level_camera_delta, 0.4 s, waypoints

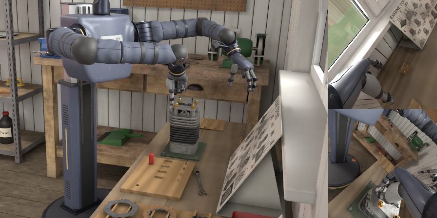R 46 422 1504, 0 100 1, 6 -1 100, 6, tips 15 32 125, 15 62 126, 6 44 75, -10 40 66, -22 39 59. L 341 400 1697, -1 100 0, -74 -1 68, 94, tips 15 8 124, 24 -101 125, 6 -101 125, -10 -41 66, -21 -39 60. Base. Camera 608, 1 29 96, 100 -4 0

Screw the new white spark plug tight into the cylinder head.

R500500500499409500499t500500500i500500500m500500500r500500500l501500500 L501500501500499500499t500500500i500500500m500501500l500500500 B500500500
